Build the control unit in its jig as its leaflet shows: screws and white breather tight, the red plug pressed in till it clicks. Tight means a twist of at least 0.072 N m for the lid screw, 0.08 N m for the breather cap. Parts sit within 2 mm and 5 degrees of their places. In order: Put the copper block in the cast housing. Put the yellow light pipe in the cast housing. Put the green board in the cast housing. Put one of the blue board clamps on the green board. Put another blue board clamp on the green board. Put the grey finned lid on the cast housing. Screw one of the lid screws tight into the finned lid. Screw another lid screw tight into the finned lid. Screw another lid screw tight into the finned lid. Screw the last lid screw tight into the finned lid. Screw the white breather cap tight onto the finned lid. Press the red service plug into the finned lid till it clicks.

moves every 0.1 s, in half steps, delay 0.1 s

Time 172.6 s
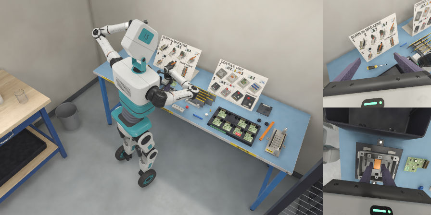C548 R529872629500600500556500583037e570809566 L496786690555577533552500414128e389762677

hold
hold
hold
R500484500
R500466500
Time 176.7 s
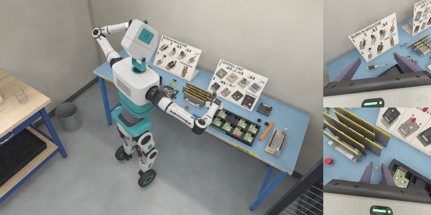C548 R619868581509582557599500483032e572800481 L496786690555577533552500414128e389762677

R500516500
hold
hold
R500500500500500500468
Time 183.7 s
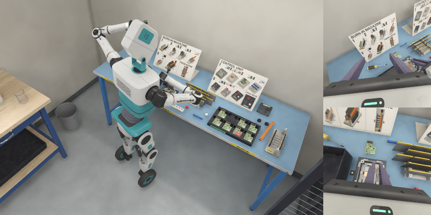C548 R539854633532582547583500444015e576811555 L496786690555577533551500414083e389762677

R500470500e507464509 L500500500500500500460
L500500500500500500479
R500500500
hold
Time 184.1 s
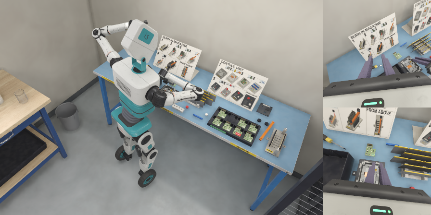C548 R539849633532582547583500444015e577803557 L496786690555577533551500414033e389762677

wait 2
B498500496
B493500485
B487500469
L501498496 B480501454
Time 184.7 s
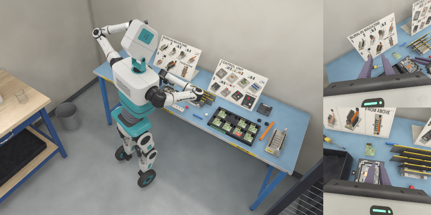C548 R539849631533582546582499442015e576803554 L497786689556577532549500413033e391762678

R501500496 B475501442
L500498498 B472502435
B471502433
B471502436
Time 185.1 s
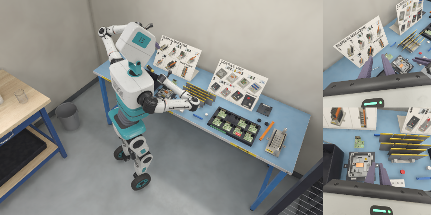C548 R542849610541582540571500430015e565803528 L510786674560577522534500406033e403762682

B474501442
B479501452
B486501465
R502500502 B493500481
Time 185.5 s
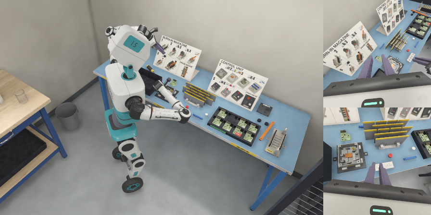C548 R539849588547582533557500418015e548803503 L520786657563577511517500401033e416762684

L499502504
R502500502
hold
hold
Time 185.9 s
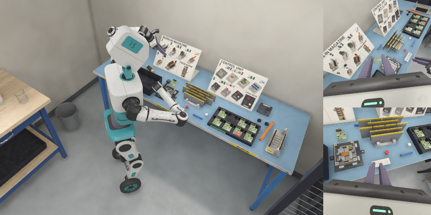C548 R539849584548582531554500416015e545803499 L522786654564577509513500401033e419762684

hold
hold
Le493490495
Le486478489
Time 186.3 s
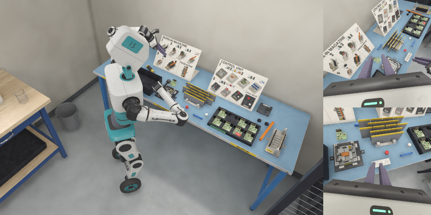C548 R539849584548582531554499416015e545803500 L522786654564577509513500401033e419762684

Le482472487
Le480470484
Le479466480
Le478462476
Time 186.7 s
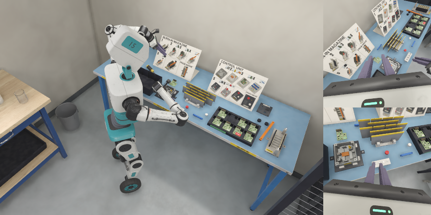C548 R539849584548582531554499416015e545803500 L521786654564577509513500401033e415756681

Le477456472
Le475454467
Le476450461
Le477448455
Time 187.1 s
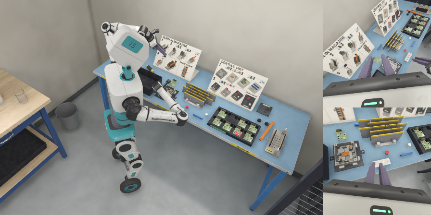C548 R539849584548582531554499416015e545803500 L521786654564577509513500401033e410747675

Le483452456
hold
hold
hold
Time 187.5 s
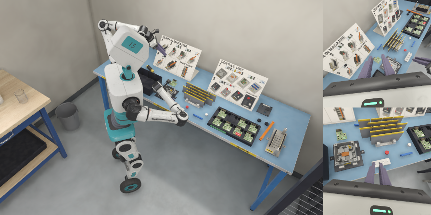C548 R539849584548582531554500416015e545803500 L521786654564577509513500401033e406738667

R525492484 L494516525500506500500
R551484466 L485534552500512502500
R567480453 L479548572500516502500e476588543
R573476440 L480554582500518502500e478588535
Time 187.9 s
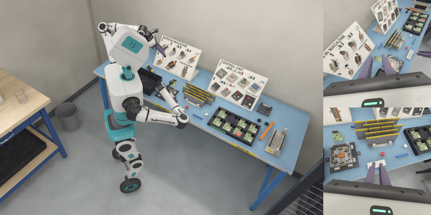C548 R546846580548582531555500416015e545802493 L519791661564577504507500400033e404746672

R575472430 L480558578502518502500
R570472425 L483560574501516504500
R563472420500502500500 L487568577501516504500
R555470414500504500500 L492576580501518504500
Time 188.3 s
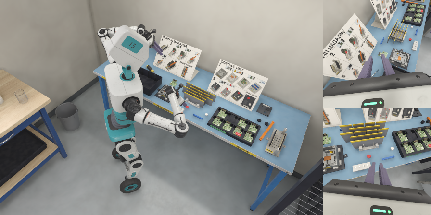C548 R562840564548582531554500416015e542797472 L516804679563578495493499400033e399763678

R546470409500506500500 L503584574504520503500
R537472405500506500500e450476412 L516592560504520503500
R529474402500506500500e442472413 L535594532501520504500
R521472400498506500500 L554592503501520504500
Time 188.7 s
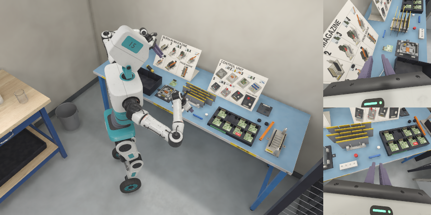C548 R571834543549582530551500414015e533792452 L518823693560579486477500403033e404771682

R511472398498506500500 L568582473504518503500
R505474399 L575568452504518503500
R501480415500504500500 L577560440502518502500
R498486439500504502500 L576562438502520502500
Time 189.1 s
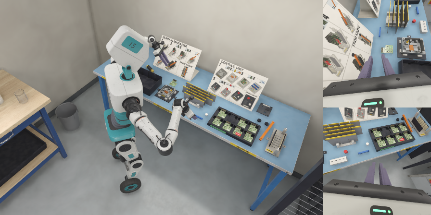C548 R574828521551582528548500412015e517787434 L533840686555581477462499407033e420792687

R499494469 L573568442502520500500
R502498490 L566572446502518500500
R500500498 L548566460502516500500
L529554475502512500500
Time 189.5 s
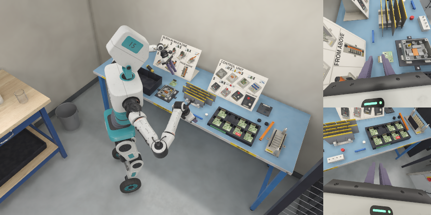C548 R574827515550582527547500412015e509786429 L548856673549582470448499414033e439808684

L514528488
L505508497
hold
L498500502
